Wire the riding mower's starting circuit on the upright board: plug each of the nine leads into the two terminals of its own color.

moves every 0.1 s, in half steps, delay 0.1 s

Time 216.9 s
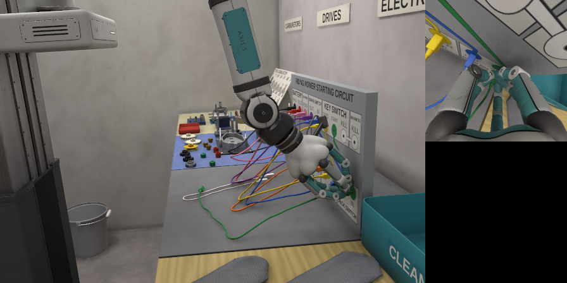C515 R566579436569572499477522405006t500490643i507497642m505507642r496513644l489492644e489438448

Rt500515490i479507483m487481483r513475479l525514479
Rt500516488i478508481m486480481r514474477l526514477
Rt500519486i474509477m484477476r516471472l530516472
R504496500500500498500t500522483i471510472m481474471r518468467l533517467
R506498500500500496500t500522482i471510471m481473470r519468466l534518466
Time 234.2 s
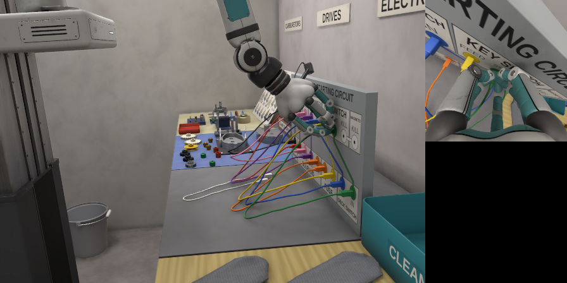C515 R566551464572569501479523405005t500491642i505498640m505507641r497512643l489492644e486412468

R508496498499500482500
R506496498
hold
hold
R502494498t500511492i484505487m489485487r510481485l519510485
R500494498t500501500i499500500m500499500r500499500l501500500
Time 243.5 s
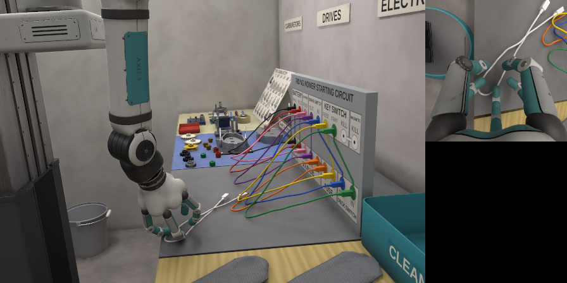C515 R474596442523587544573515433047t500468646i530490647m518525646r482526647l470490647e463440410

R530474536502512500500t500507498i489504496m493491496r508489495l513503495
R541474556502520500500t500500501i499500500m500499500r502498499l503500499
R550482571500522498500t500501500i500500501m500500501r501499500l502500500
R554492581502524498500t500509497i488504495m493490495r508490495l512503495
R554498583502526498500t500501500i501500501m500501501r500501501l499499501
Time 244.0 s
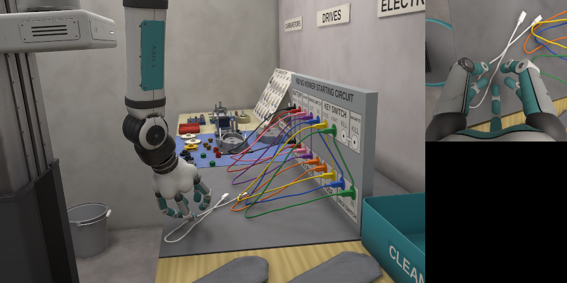C515 R483591453528586542564516425038t500472646i525492646m516521646r484521646l474492646e472436420

R551502585502526498500i502499501r499502501l498499501
R551504585502524496500
R552504583502524496500
R550502573502522498500
R549502561500518498500
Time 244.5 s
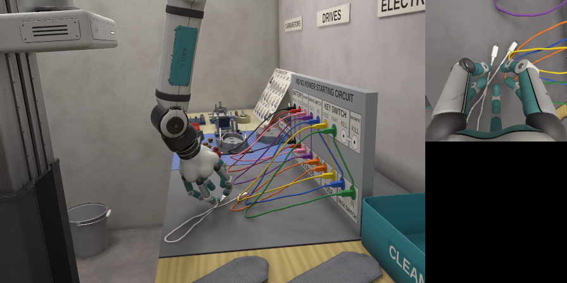C515 R500592478539585535543516411037t500473646i525492647m515522647r485521646l475492646e491438453

R548502541500510498500
R547500525502504498500
R543500514
R538500510
R526500507500500500500
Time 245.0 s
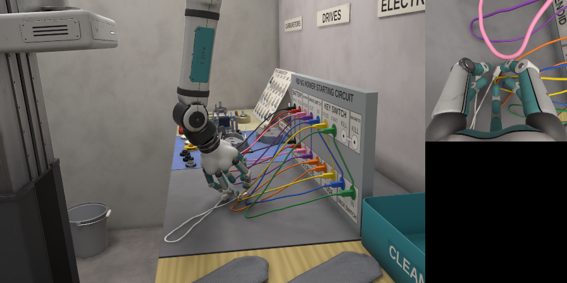C515 R513593487542585532537517409038t500473646i525492647m515522647r484522646l475492646e494438465

R514500503
R506498500
hold
hold
hold
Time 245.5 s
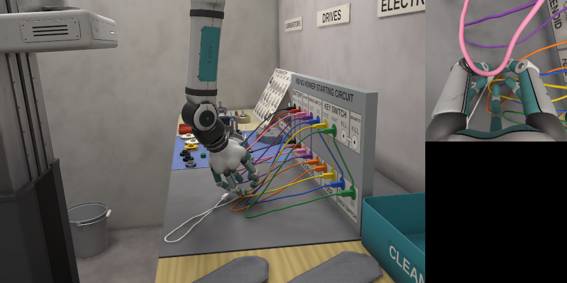C515 R516593488542585532537517408038t500473646i525492647m515522647r484522646l475492646e494438466

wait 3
R496490500500492500500
R492480502502482498500
R484478501502474498500
R476482499502472498500
R468488498504470496500
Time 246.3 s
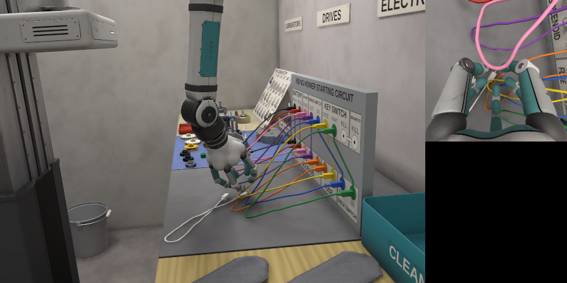C515 R513589488537584540552517416038t500473646i525492647m515522647r484522646l475492646e493435462

R464496498504468496500
R464502496502470498500
R466506494502476498500
R474512495502484500500
R482516497502490500500
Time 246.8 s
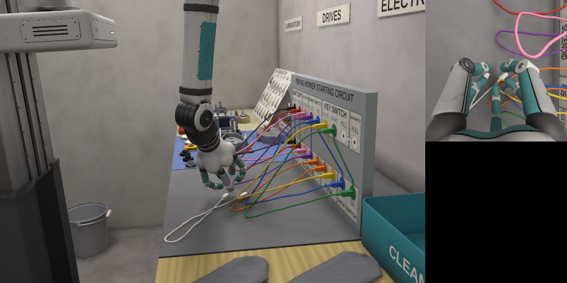C515 R505589487528582550570517431038t500473646i525492647m515522647r484522646l475492646e491436455

R490514497
R496510498
hold
hold
R498500500
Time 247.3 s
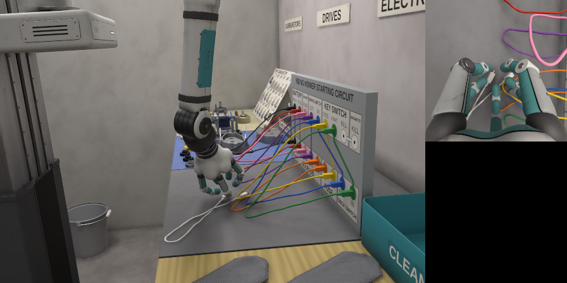C515 R503593487527582551572518433038t500473646i525492647m515522647r484522646l475492646e491440453

hold
hold
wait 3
R498506500500498500500
R500514502
R500518502
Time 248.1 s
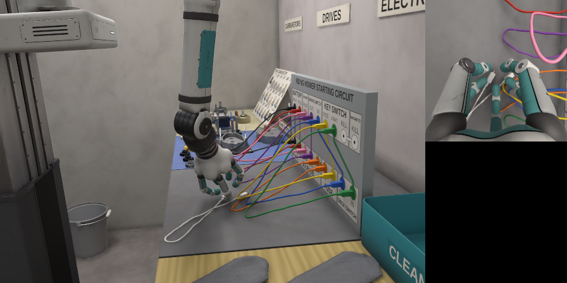C515 R503593487526582551573518434038t500473646i525492647m515522647r484522646l475492646e491440453

R500516500
R498510500
R498504498
hold
R498500500
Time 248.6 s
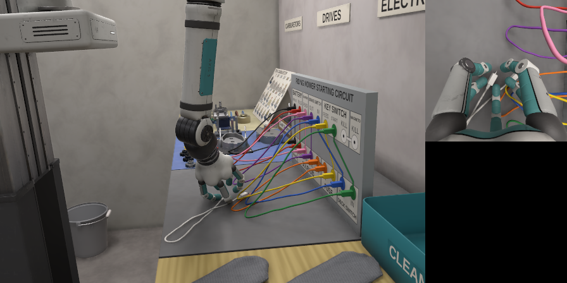C515 R503597487526582551573518434038t500473646i525492647m515522647r485522646l475492646e492444453

hold
hold
R498500500t500501500i498501500m499498500r500499500l500500501
R498502500t500505500i495502500m497495500r502496500l504501500
R498504500t500508500i492503500m495493500r504494500l507502500
R498506500t500510501i495502500m497495500r505492501l509503501
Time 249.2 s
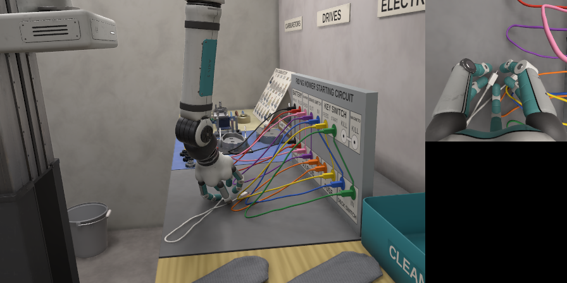C515 R503598487526582551573518434030t500477646i521493647m513518647r487519646l478492646e492445454

Rt500504501i494502500m497495500r502497501l504502501
R500502500t500503500i497501499m498498499r499500500l500501500
R500502502t500507496i489504495m493491495r504491495l508505495
R498498502t500513493i482506490m489484490r509484490l517508490
R498482500t500517489i476508484m485480484r514478484l524511484
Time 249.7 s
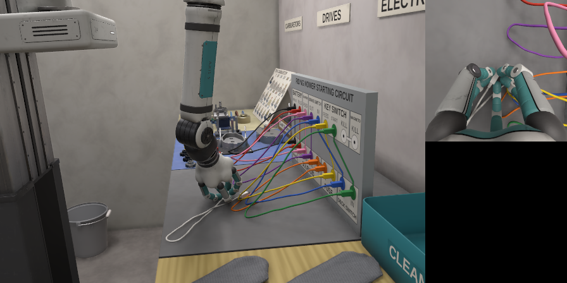C515 R503598487526582551573518434010t500488644i510497643m506509643r494514645l486492645e492445454

R498462500m488483487r511479485
R498444500t500509495i487504491m492488491r507484489l515510489
R498438500t500506497i490503494m494491494r505486492l512509492
R498458500t500504498i493502496m496493495r504489494l509508494
Rt500504498m496494496r503489494
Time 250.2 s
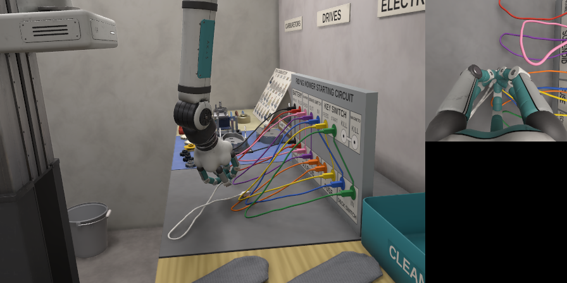C515 R503586487526582551573518434007t500489644i508497643m505508643r495514645l488492645e490433454

hold
Rt500503498i494502496m497495496r503490494l508507494
Ri495502497m497495497r502490495l507507495
Rt500502499i496502498m498496498r502491496l506507496
R489492487500502500500t500507496i490504493m494491493r506486491l513509491
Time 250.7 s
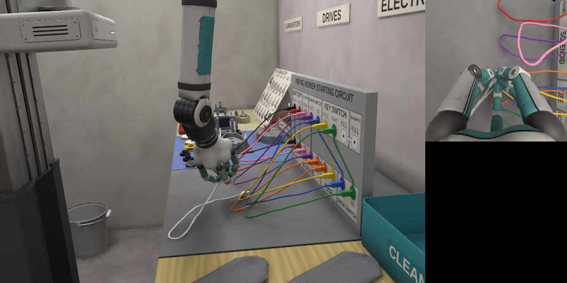C515 R503586487526582551573518434008t500489644i509497643m505508643r494514645l487491645e490433454

R470482468500510498500t500513492i482506487m489484487r511479485l520512485
R451474449500516498500t500513491i481506485m488483486r511478484l521512484
R437468436502520498500l521512484
R442464427502522496500t500510493i484505488m490486488r509481486l518511486
R458462418502522496500r509481487
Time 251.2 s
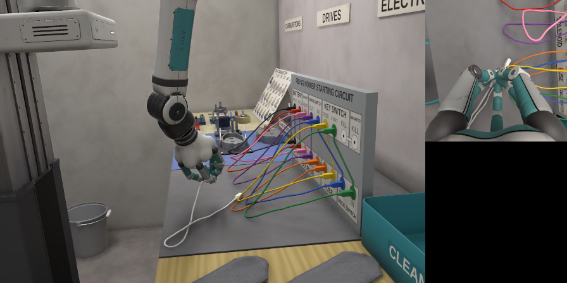C515 R491579473536581547562517424006t500490643i508497642m505507643r495513644l488492644e481428436

R475460412502522498500t500512492i482506486m489484485r511479484l521513484
R489458409502522498500t500515490i479507483m487481483r512476481l524514481
R495458408500522498500t500514491i480507484m488482484r511477482l522513482
R495458408500522498500t500510494i485505489m490486489r508481487l518512487
R507456416502522496500
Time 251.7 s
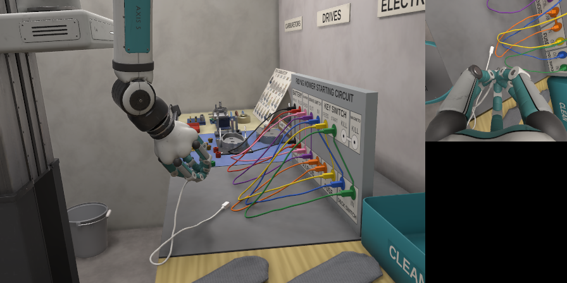C515 R488568447547579540545517413005t500491643i508497642m505507643r495513644l489492644e463417418

R526454429502524496500
R549454447502524498500m490486488
R570452462500522498500l518512486
R582450472500522496500
R585452479502522496500
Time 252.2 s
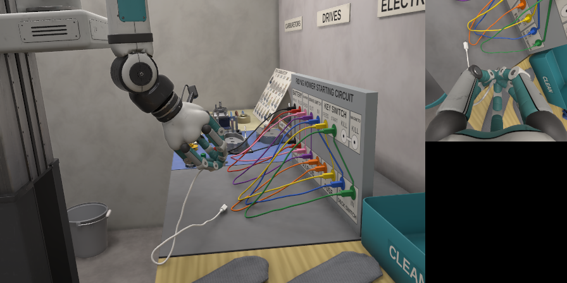C515 R504555433557577530526518405006t500490643i508497642m505507643r495513645l488492644e460406423

R587458491502524496500
R588468509502524496500
R589478527500522496500t500511493i483506488m490485487r509480485l520512485
R590486541500522496500
R589492549502522496500t500511492i483506487
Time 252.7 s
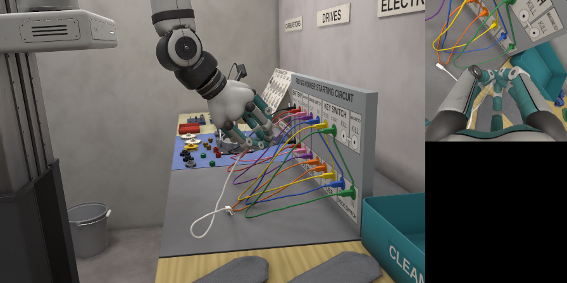C515 R529547436564575518505519402006t500490643i508497642m505507643r495513645l489492644e469401438

R587492549502524496500t500514491i480507484m488482484r511477482l522514482
R586498545500524496500t500516489i478507481m486480481r513475479l525515479
R586508543500522496500t500516488i476508480m485479479r513474477l526515477
R580516534502518496500t500514490i479507483m487481482r512476480l523514480
R573514522502512498500t500516489i477507481m486479480r514474478l526514478
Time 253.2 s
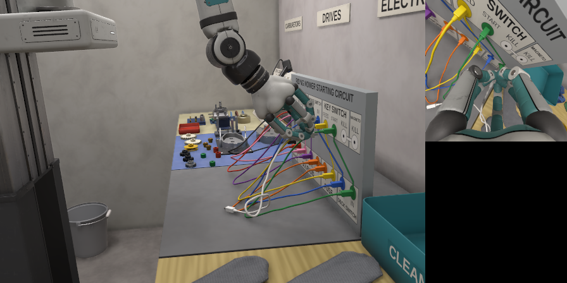C515 R553549448568573506485521403005t500491643i507498642m505507643r496513644l489492644e480406454

R553508511500508498500
R532502504
R514498501t500514491i479507484m487482483r512477481l523514481
Rt500509494i485505489m490486488r508482487l518511487
hold
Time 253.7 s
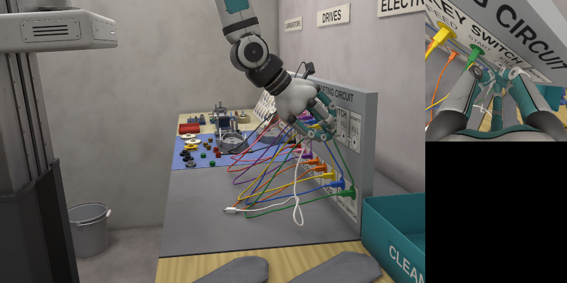C515 R562550450569572503482521404005t500491643i508498642m505507643r496513644l489492644e483410458

hold
hold
Rr509481486
hold
hold
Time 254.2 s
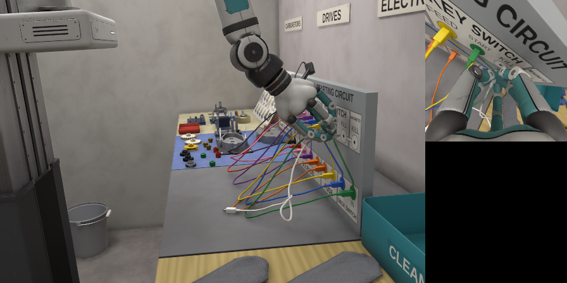C515 R562550450569572503482521404005t500491643i508497642m505507643r495513644l489491644e483410458

R502498498500502502500
R506498498500504502500
R508498500
R508498500
R508498500
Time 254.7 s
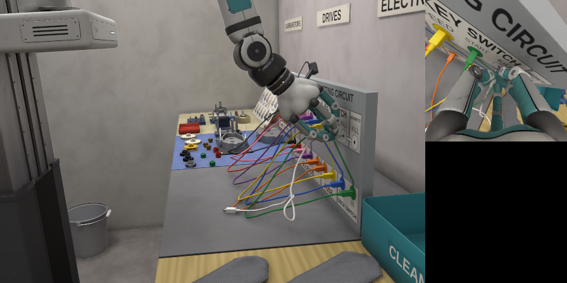C515 R564550450569573502480521404005t500491643i508497642m505507643r495513644l489491644e484410458

R506498500
Rt500511493i483506488m490485487r510480485l520512485
Rt500513491i480506485m488482484r512478482l522513482
Rt500515489i478507482m486480481r514475479l525514479
Rt500516488i476508480m486479479r514474477l526515477
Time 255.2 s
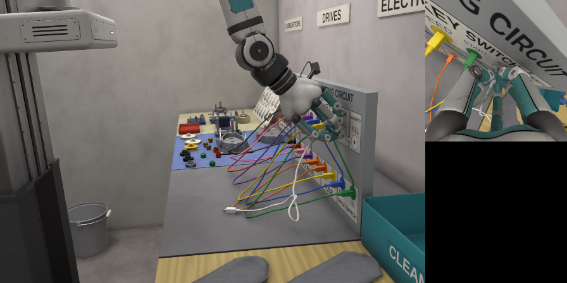C515 R565550450568573502480521404005t500491643i507498642m504507643r495513644l489492644e484411458

hold
Rt500521484i470509472m482474471r518469469l532517469
R504498500t500522482i469510469m481472468r519468466l534518466
R506498500500500498500
R508498500500500496500t500522482
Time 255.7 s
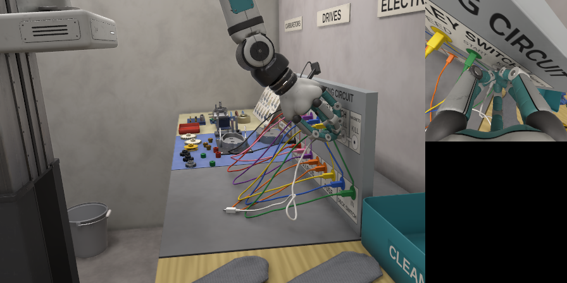C515 R565551450568573502480521404004t500492642i507498642m504507642r496512644l489491644e484411459

R510498499500500494500
R510498499500500494500
R512498501500500494500
R516500501500500494500
R518498501
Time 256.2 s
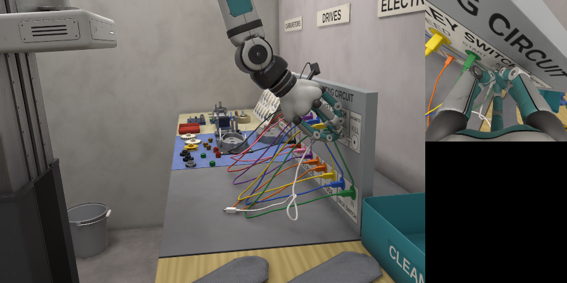C515 R566551450571571502481522404003t500492642i507498642m504507642r496512644l489491644e484412458

R518498501
R516498501m481472468r519468466
R520498499
R518498499498498494500
R514498501499500486500
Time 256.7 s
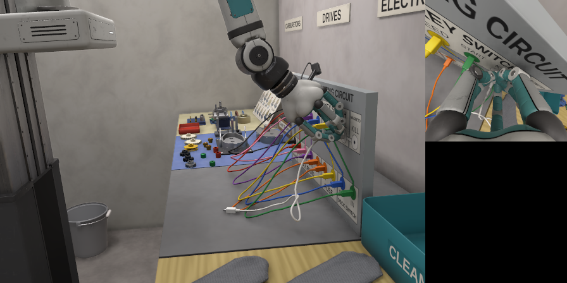C515 R567551450573569502482522404004t500492642i506499641m504507642r496512644l489491644e485413458

R510496501501500482500
R508494500
R506494500500500494500
hold
hold
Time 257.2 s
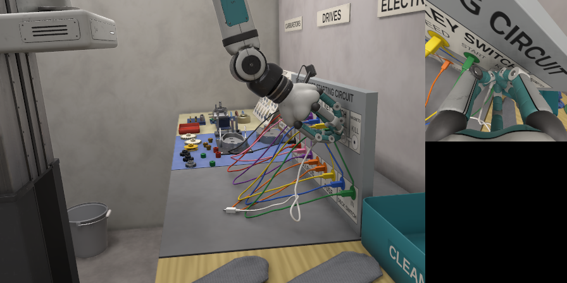C515 R567551450577563503483524404003t500493642i507499641m504507642r496513644l489492644e485415457

R504494500t500519484i471508472m482474471r518469468l532516468
R500494500t500508493i484504486m491485485r510480483l520511483
R498492500t500490502i507497501m504504500r497499498l498503498
Rt500481505i518493505m512514505r489509503l486499503
R498492500i518494505m511514505r488510503l485499503
R496492500i518494506r488509503l485500503
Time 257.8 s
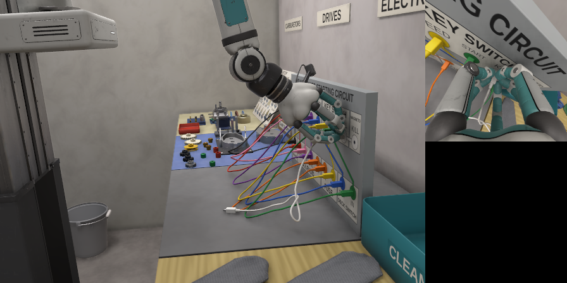C515 R566550450578563503483524404028t500477646i514495642m512517645r488519646l480491646e485414457

R498490498i518495505l493500501
R498488498i517495505r499501500l498501500
R490482497i517495505r502499500l501501500
R480476497500498500500i515495505
R464474498498490502500i512496504l501500500
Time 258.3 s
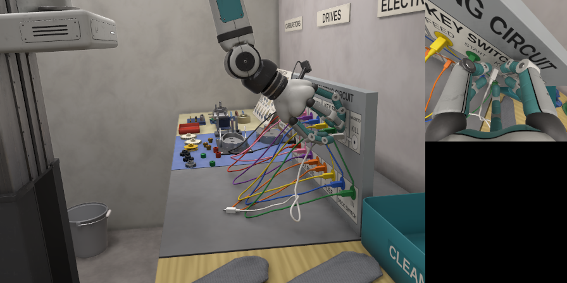C515 R563547450578562503484525404039t500473647i530491648m516522647r484523647l473492647e483411457

R450476495498482504500l501500500
R436480493496474506500i495501499
R428486492496468508500i491503498
R426498490496466508500i491503497
R425512488496466508500i494502498
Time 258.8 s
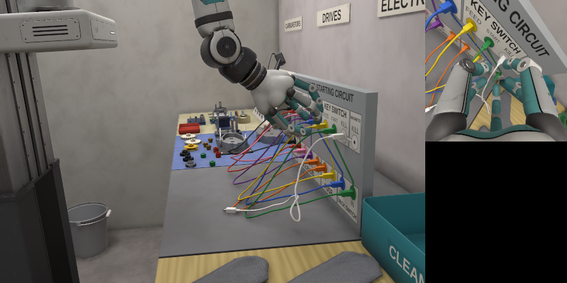C515 R548543449573566517504521402038t500473647i530490648m516522647r484522647l474492647e477404450

R425522488496466508500
R424526490496466508500
R426526490496466508500
R426526490495466510500
R428530490495466510500
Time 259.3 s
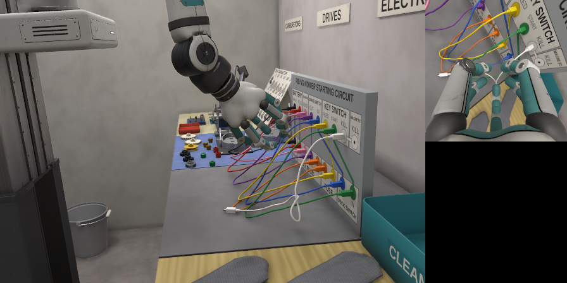C515 R528550446560572535534517407038t500473647i526492647m516522647r484522647l474492647e471405438

R430534494496466508500
R438542501496466508500
R446550505496466508500
R450556507496468508500
R451558509496468508500
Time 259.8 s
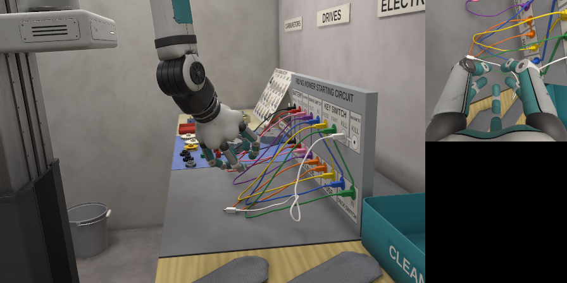C515 R509563446538578549562517424038t500473647i526492647m516522647r484522647l474492647e470414427

R457550510496472508500
R466538506496478506500
R480520503498486504500
R492506504
hold
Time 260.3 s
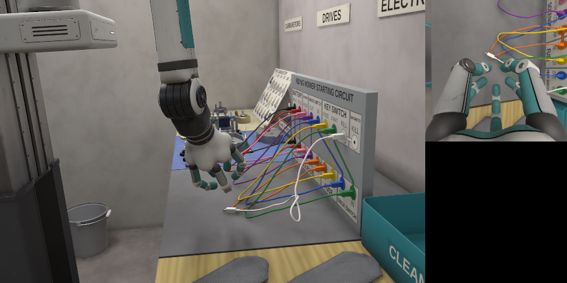C515 R501572447526581553574519435038t500473647i526492647m516522647r484522647l474492647e471421425

hold
hold
R498498500
R498498502
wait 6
R498504506498490500500
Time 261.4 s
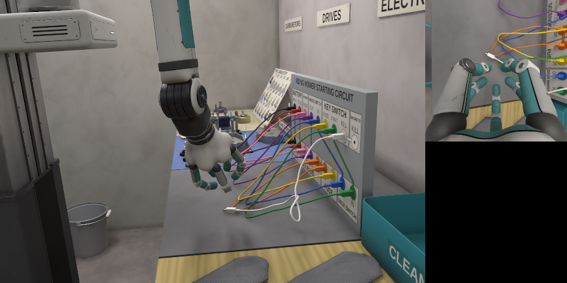C515 R501572447526581553574519435038t500473647i526492647m516522647r484522647l474492647e472421425

R497512510498480500500
R497518512500474500500
R495520516500468500500
R495520516498466500500
R495520516498466500500
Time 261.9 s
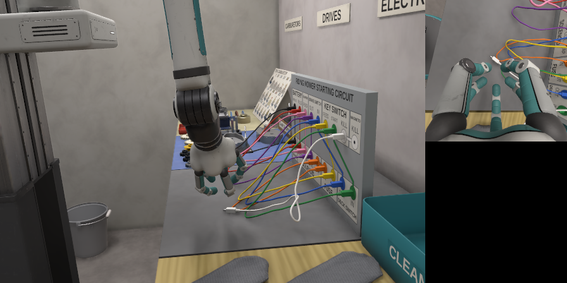C515 R501577450513581557587518453038t500473647i526492647m516522647r484522647l474492647e475425427

R495520516498466498500
R495520516498466500500
R497520516498466500500
R497520516498466500500
R497522516498466500500
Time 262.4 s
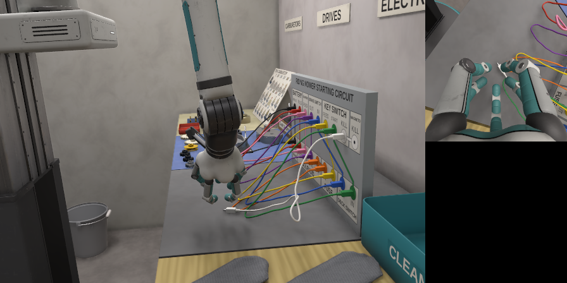C515 R499584455493582556598517487038t500473647i526492647m516522647r484522647l474492647e481433433

R497522516500466500500
R495520518500466500500
R495520518498466500500
R499518516498468500500
R505514518498466500500
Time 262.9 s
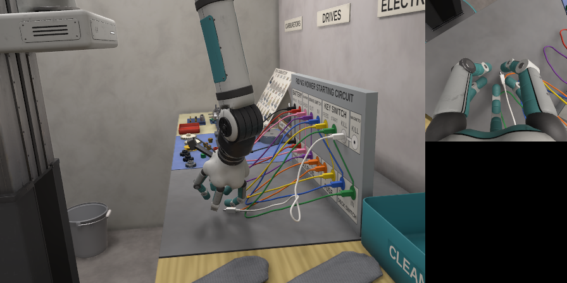C515 R498590459475583551597517519038t500473647i526492647m516522647r484522647l474492647e486440440

R515510521498466500500
R521506523500468500500
R523504521500468500500
R523502519500470500500
R517500515500478500500
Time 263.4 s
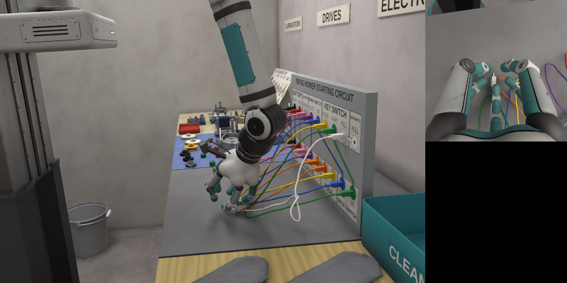C515 R504592465461583540586518547038t500473647i526492647m516522647r484522647l474492647e491445451

R511500511500488498500
R506498504500494498500
R500498500500498500500
hold
hold
hold
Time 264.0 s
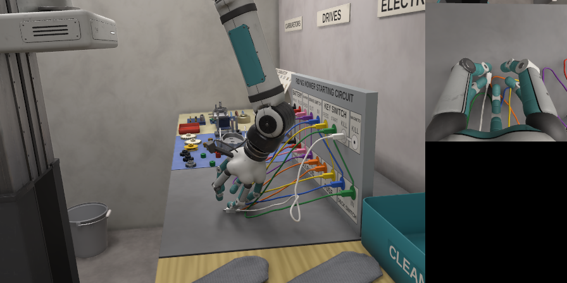C515 R505592466459583538583517553038t500473647i526492647m516522647r484522647l474492647e492446454

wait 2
R496508500502498500500
R496518500502496502500
R498520500502498502500
R498514500
R498510500
